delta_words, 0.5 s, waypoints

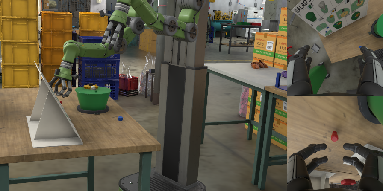R -416 508 2022, -24 94 -24, 71 0 -70, 37, tips 19 -27 131, 18 27 131, -18 27 130, -18 -27 130. L -127 201 1727, -23 94 -25, 11 28 95, 126, tips 18 74 147, 18 -74 147, -18 -74 147, -18 74 147. Base. Camera 572, 1 23 97, 100 -5 0

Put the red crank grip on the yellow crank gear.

R left 3 down 32 near 4 tipnear 1 close 8t499505498i500496498m500496499r500504499 L right 0 tipaway 0 B500500500
